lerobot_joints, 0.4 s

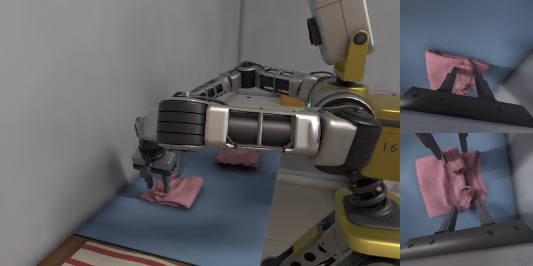R joints 96 25 -110 84 -73 58 -37, 503 -48 55, 4 29 -96, 100 0 4, 43. L joints 99 29 -114 87 -71 57 -40, 498 77 55, 3 -29 -96, 100 0 3, 43. Torso joints 338. Base. Camera 148 797 492, 28 -90 -32, -95 -31 2
{"right_j1.pos": 96.4, "right_j2.pos": 24.5, "right_j3.pos": -110.4, "right_j4.pos": 83.6, "right_j5.pos": -73.3, "right_j6.pos": 58.2, "right_j7.pos": -37.1, "right_grip.pos": 39, "left_j1.pos": 98.6, "left_j2.pos": 28.9, "left_j3.pos": -113.6, "left_j4.pos": 86.8, "left_j5.pos": -71.2, "left_j6.pos": 56.6, "left_j7.pos": -39.8, "left_grip.pos": 39, "t1.pos": 337.7, "forward.pos": 0.0, "left.pos": 0.0, "turn_left.pos": 0.0}

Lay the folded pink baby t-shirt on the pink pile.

{"right_j1.pos": 98.2, "right_j2.pos": 26.3, "right_j3.pos": -112.2, "right_j4.pos": 89.7, "right_j5.pos": -79.6, "right_j6.pos": 52.9, "right_j7.pos": -31.7, "right_grip.pos": 51, "left_j1.pos": 101.4, "left_j2.pos": 31.0, "left_j3.pos": -116.4, "left_j4.pos": 94.2, "left_j5.pos": -78.1, "left_j6.pos": 50.3, "left_j7.pos": -33.5, "left_grip.pos": 51, "t1.pos": 338.9, "forward.pos": 0.0, "left.pos": 0.0, "turn_left.pos": 0.0}
